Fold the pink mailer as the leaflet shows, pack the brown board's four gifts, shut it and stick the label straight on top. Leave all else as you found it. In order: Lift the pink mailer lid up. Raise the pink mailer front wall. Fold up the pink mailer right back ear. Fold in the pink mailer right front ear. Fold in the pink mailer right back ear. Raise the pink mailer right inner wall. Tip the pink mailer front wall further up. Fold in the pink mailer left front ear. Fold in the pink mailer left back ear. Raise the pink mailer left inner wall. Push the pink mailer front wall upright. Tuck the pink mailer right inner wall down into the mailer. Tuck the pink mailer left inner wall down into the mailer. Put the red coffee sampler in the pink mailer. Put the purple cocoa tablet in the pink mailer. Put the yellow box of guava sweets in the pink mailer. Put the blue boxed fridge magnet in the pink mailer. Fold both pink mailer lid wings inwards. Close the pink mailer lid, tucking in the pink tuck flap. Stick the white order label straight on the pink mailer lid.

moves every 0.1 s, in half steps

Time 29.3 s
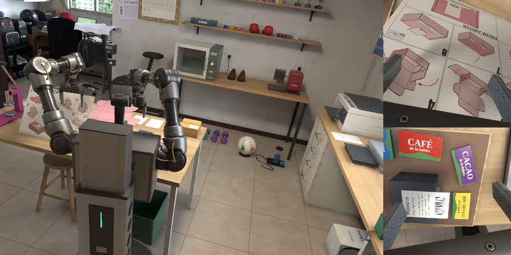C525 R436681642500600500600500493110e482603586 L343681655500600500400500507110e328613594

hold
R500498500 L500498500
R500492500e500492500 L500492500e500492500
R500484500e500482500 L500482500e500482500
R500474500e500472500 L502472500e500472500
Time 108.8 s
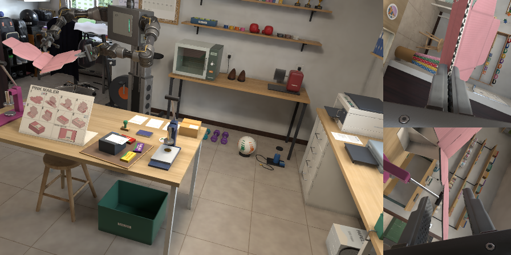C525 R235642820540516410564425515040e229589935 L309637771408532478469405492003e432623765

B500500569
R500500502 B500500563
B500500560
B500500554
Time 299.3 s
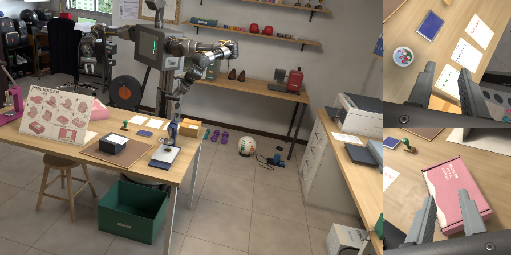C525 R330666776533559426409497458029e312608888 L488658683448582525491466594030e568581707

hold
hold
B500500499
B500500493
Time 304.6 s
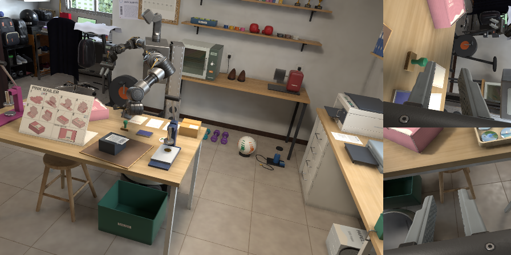C525 R331691854484559421402497518029e380633957 L418679655455539580515415550030e473608656

L526508422525484475500e437512482
L531514413524480467500
L536526405517476457500
L537542398508470451500
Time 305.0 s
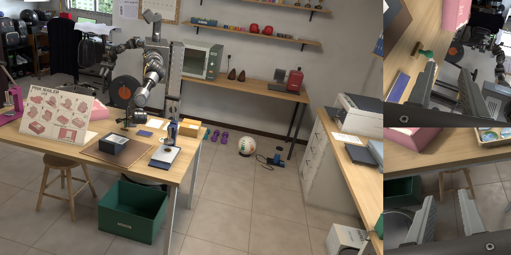C525 R331691854484559421402497518029e380633957 L425683636453540578484408537030e462614653

L537556396497464444500
L532560405489462445500
L520542439489474465500
hold
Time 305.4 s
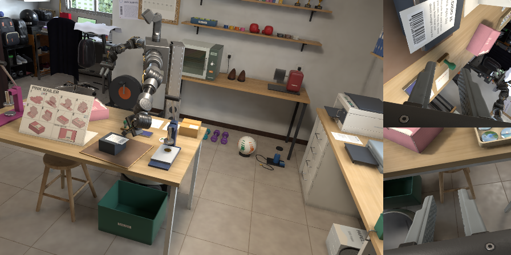C525 R331691854484559421402497518029e380633957 L431692620452557567451420534030e458625653

hold
hold
L500500498500500498500
hold
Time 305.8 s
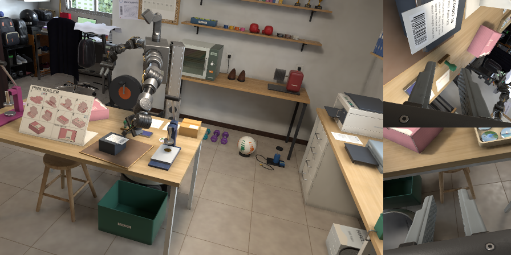C525 R331691854484559421402497518029e380633957 L431692620453558566450420534030e458625653

L505514495500492500500
L515540490498478502500
L520562485498468502500
L519572487498464502500
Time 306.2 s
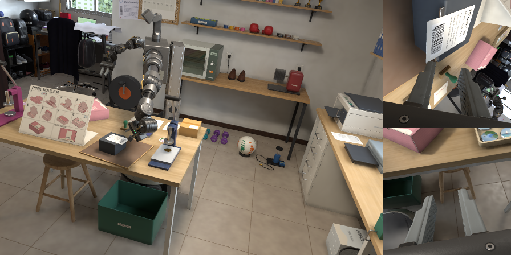C525 R331691854484559421402497518029e380633957 L434701618442558557446420526030e457634653

L503568496498470502500
L481554507498484500500e495534507
L469534512e494506501
L470516514500498500500e494492497
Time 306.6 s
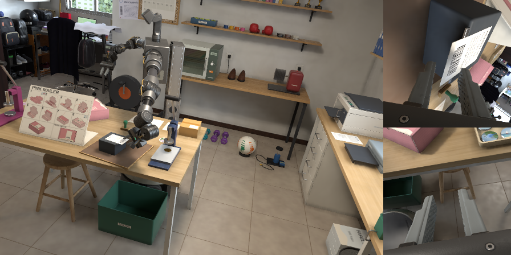C525 R331691854484559421402497518029e380633957 L430711619436558550444420521030e455644655

L477504509
L485500506
L490500503
hold
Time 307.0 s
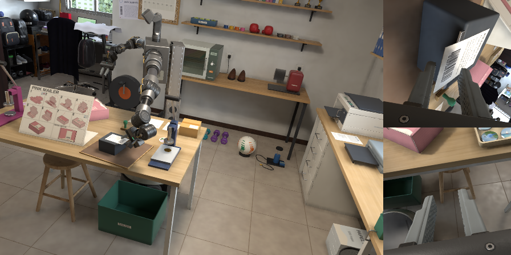C525 R331691854484559421402497518029e380633957 L427712620435558549444420521030e455643655

hold
L500498500
L500498500500500500492
hold
hold
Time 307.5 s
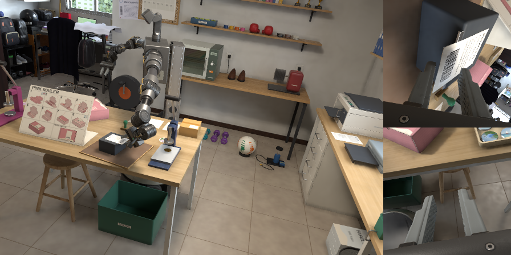C525 R331691854484559421402497518029e380633957 L427711620435558549444420521029e455642655

hold
L500500500500500500492
hold
L500500500500500500494
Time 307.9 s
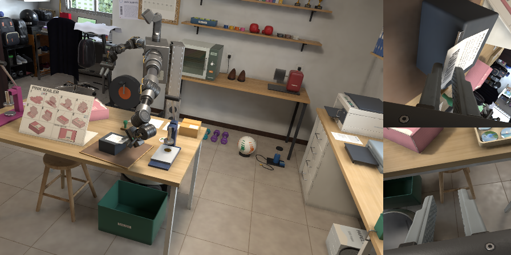C525 R331691854484559421402497518029e380633957 L427711620435558549444420521014e455643655

hold
L500500500500500500497
hold
hold
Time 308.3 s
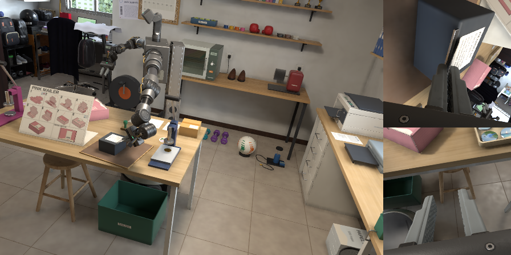C525 R331691854484559421402497518029e380633957 L427710620434557549445419521003e455642654

L502512500
hold
L502510500499500496497
hold
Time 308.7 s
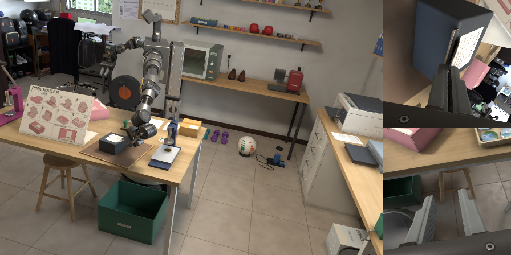C525 R331691854484559421402497518029e380633957 L427710620434556549446418521002e455642655

hold
L504516499
L504512499
L502504500
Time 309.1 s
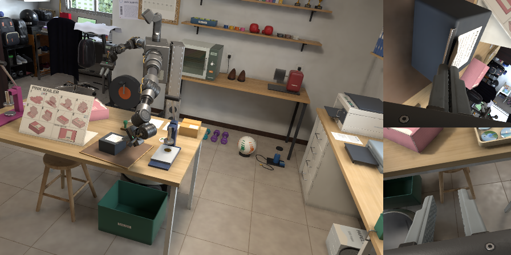C525 R331691854484559421402497518029e380633957 L426709621433556549447418521001e455642654

L500492500
L498474502
L494458503
L489450506499500496500
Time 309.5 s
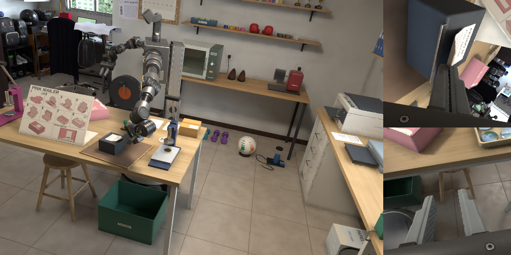C525 R331691854484559421402497518029e380633957 L426705621435558549445419521000e455636653

L483450508
L481452507
L481456507
L481456507
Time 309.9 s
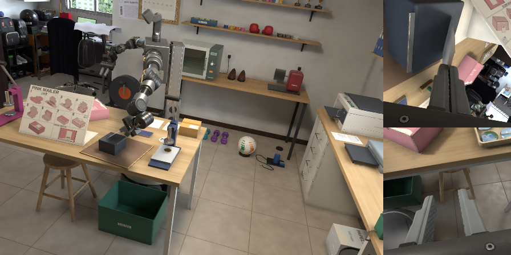C525 R331691854484559421402497518029e380633957 L422695622435558549444420521000e456628652

L485464508
L493480505
hold
R500500500
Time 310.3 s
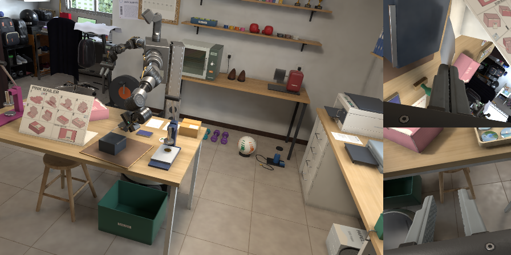C525 R331691854484559421402497518029e380633957 L420690623435558549444420521000e456624652

hold
hold
hold
R500494500 L500494500
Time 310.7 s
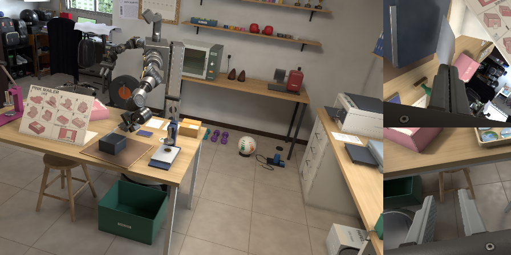C525 R331691854484559421402497518029e380633957 L420690623435558549444420521000e456624652

R500484500e500486500 L500484500e500484500
R500472500e500472500 L500472500e500472500
R500462500e500460500 L500464500e500462500
R500454500e500456500 L500456500e500456500
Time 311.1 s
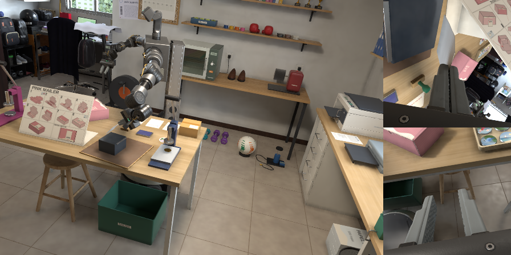C525 R331685854484559421402497518029e380628957 L420685623436558549444420521000e456619652

R500446500e500450502 L500444500e502446500
R500446500e500450502 L502444500e502446500
R500450500e500452502 L500450500e500450500
R500450500e500452500 L500452502e500452500
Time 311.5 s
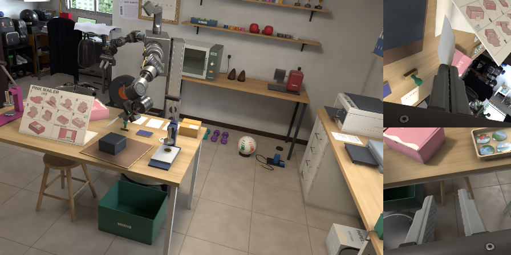C525 R331674854484559421402497518029e380618957 L420674623435558549444420521000e457608652

R500452500e500452500 L500452502e500452500
R500454500e500454500 L500454500e500454500
R500456500e500454500 L500454500e500454500
R500456500e500454500 L500454500e500456500
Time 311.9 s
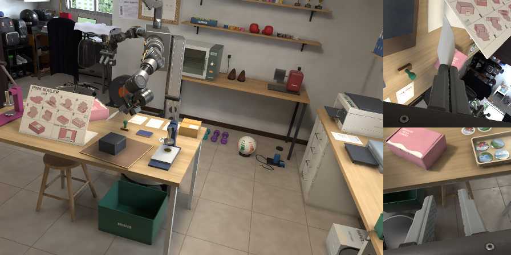C525 R331665854484559421402497518029e380608957 L420664623435558549444420521000e457598652

R500456500e500458500 L500456500e500458500
R500460502e502462500 L500462500e500462500
R502462502e502460500 L500460500e500460500
R500460500e500458500 L500460500e500458500
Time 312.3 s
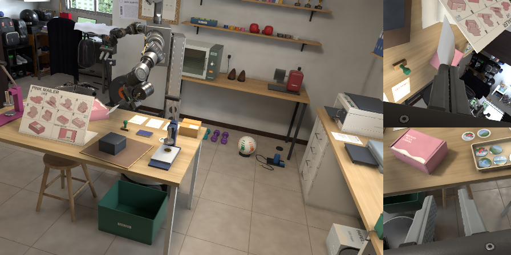C525 R331656854484559421402497518029e381600957 L420656623435558549444420521000e457590652

R500454500e500454500 L500454500e500454500
R500452500e500454500 L500452500e500452500
R500452500e500452500 L500452502e500452500
R500454500e500454500 L500454502e498454500
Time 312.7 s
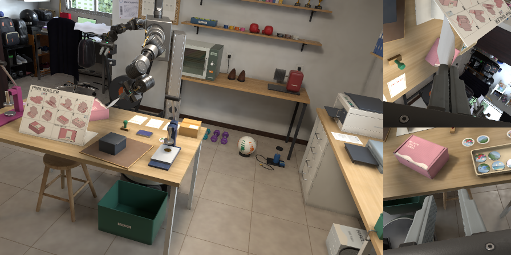C525 R331646854484559421402497518029e381590957 L420646623435558549444420521000e457580652

R500462500e500456500 L500462500e498460500
R500472500e498462498 L500472500e498468500
R500482500 L500482500e496482501
Le500494500
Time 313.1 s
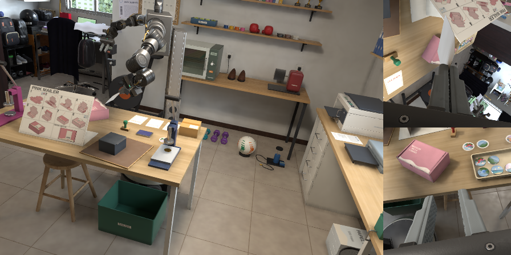C525 R331640854484559421402497518029e380582957 L420639623435558549444420521000e456573652

hold
hold
hold
hold
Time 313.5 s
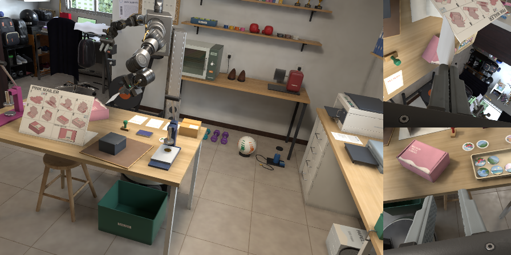C525 R331640854484559421402497518029e380583957 L420640623435558549444420521000e456573652

L489510522495524505500
L477520541489548511500
L473526552486558514500
L474526550485558512500
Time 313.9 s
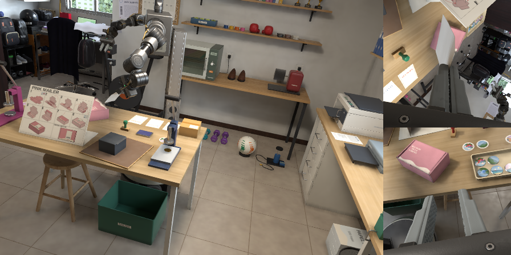C525 R331640854484559421402497518029e380583957 L416643630447558562457419539000e457569652

L476522546485552512500
L479520541487546510500
L479518537489542509500
L480518535489540509500
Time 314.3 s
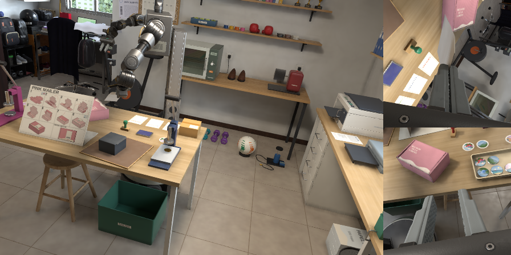C525 R331640854484559421402497518029e380583957 L412648639467561572480421558000e453563652

R500500500 L478518533489540509500
L479520537489544509500
L475524544487550512500
L471526558494534513500
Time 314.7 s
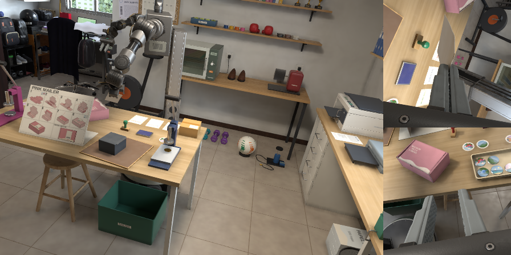C525 R331640854484559421402497518029e380583957 L407652647486565575506425566000e440559653

L466526581511496509500
L464524595525462505500
Re500502500 L465524603531448504500e590542494
L463524606531448502500
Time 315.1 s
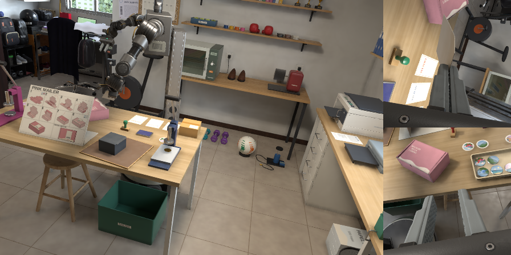C525 R331640854484559421402497518029e380583957 L400657665471555579501418557000e449564652

L460524608530446500500
L452524609530444498500
L450526611528442496500
L450530609526442495500
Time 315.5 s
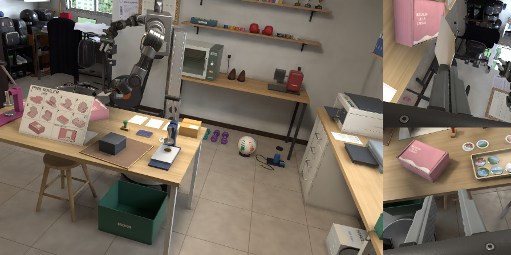C525 R331640854484559421402497518029e381583957 L390663688443540572482409536000e457573652

L452534607524442495500
L450538607521442493500
L445542606517442492500
L439544605513442492500
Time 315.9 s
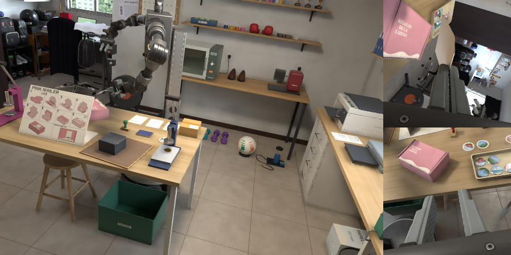C525 R331640854484559421402497518029e381583957 L379670709419533549468406512000e463593656

L435548603509442493500
L435550601507442493500
L438550597503444494500
L438548597501446494500
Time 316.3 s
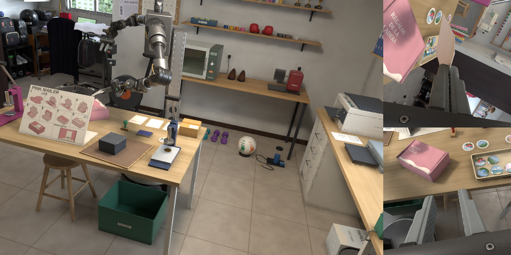C525 R331640854484559421402497518029e381583957 L366680729407535514464407493000e469631677

L440546595499448496500
L440546593498448498500
L438550595496446499500
L440546593496448499500
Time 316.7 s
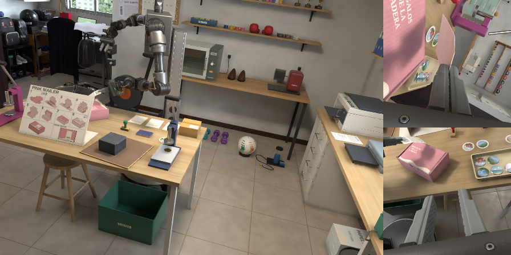C525 R331640854484559421402497518029e381583957 L354690747409537479467408481000e465661723

L458528568496466501500
L482508533498486500500
hold
hold
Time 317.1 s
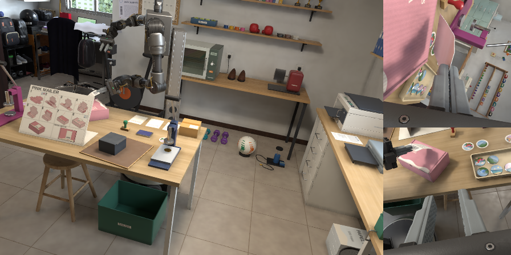C525 R331640854484559421402497518029e381583957 L348693756414536464470407477000e458665745

hold
hold
hold
L497498504
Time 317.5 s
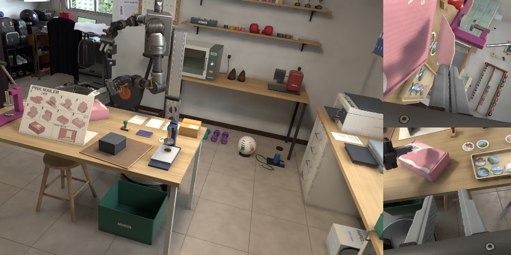C525 R331640854484559421402497518029e381583957 L348693756414536465470407477000e458665745

hold
hold
hold
hold
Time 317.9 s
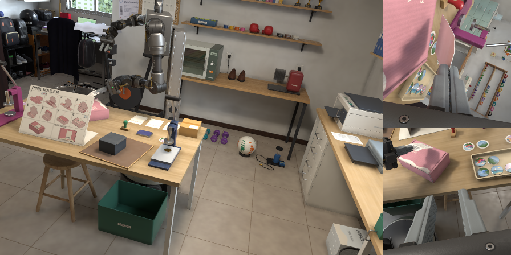C525 R331640854484559421402497518029e381583957 L348693756414536465470407477000e457665745

L493514495
L487528490
L489534489
L495532495500500498500e489502493
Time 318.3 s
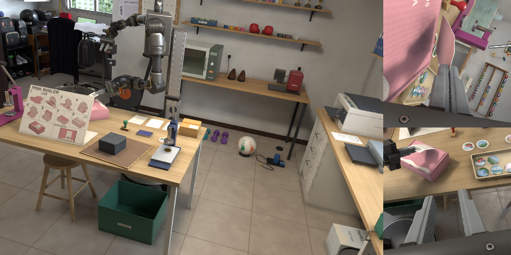C525 R331640854484559421402497518029e381583957 L346698755414536465470407478000e456665744

L504528503
L511526511
L516528512502500498500
L513528510503500496500
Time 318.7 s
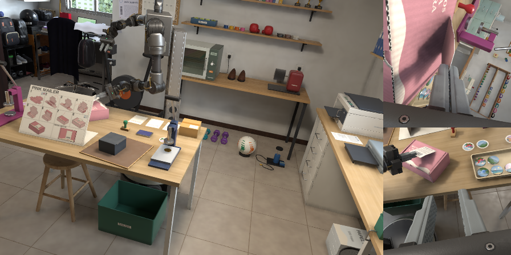C525 R331640854484559421402497518029e381583957 L348704756414537465469408477000e455665745

L511528507505500493500
L508528503505500493500
L506526501503500496500
L504520501503500496500
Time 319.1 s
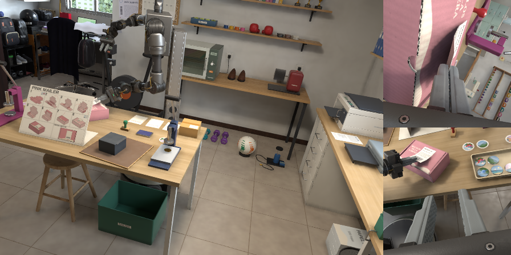C525 R331640854484559421402497518029e381583957 L350709757416542466466410474000e456665746

hold
L500500500502500498514
L500498500500500500500
hold
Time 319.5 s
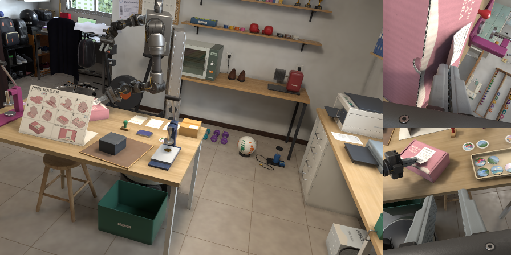C525 R331640854484559421402497518029e381583957 L350710757416543466465410473009e456665746

hold
L502498502
L511494509
L522490517
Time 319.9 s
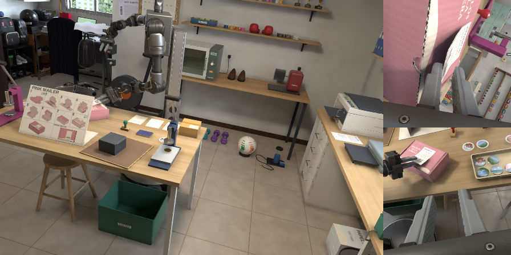C525 R331640854484559421402497518029e381583957 L350710757416543466465410474014e457665747

L529488522
L531486522
L529486520
L522488517
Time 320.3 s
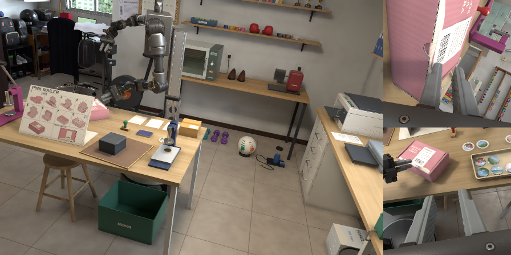C525 R331640854484559421402497518029e381583957 L357707762416543466465410474014e462664749

L513494510
L504498503
hold
hold
hold
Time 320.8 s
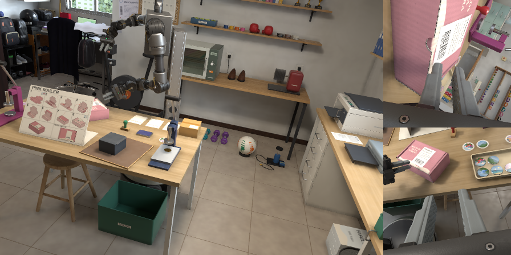C525 R331640854484559421402497518029e381583957 L358706764416543466465410474014e463664750

hold
L501500496
hold
hold
hold
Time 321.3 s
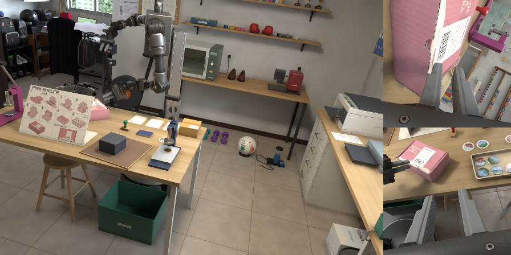C525 R331640854484559421402497518029e381583957 L358706763416543466465410474014e463664750

L488484487501496494494
L473472475503492490500
L460482469504492487494
L459508467504492487497
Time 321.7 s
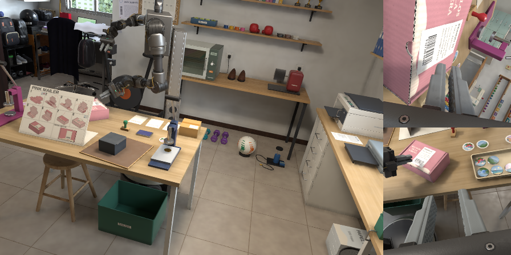C525 R331640854484559421402497518029e381583957 L352703758421549463460413470006e459664750

L468532474502490486500
L482548484502490488500
L493550495501494492500
L498542498
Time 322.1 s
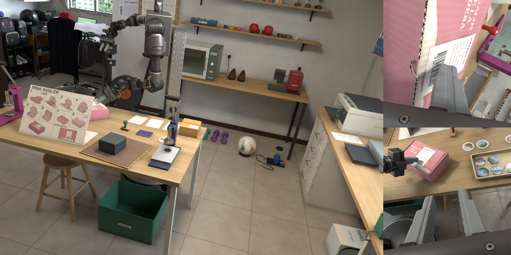C525 R331640854484559421402497518029e381583957 L349713755427555459455417467000e452665753

L500524502
L502508500
L502492500e501500490
L495476495
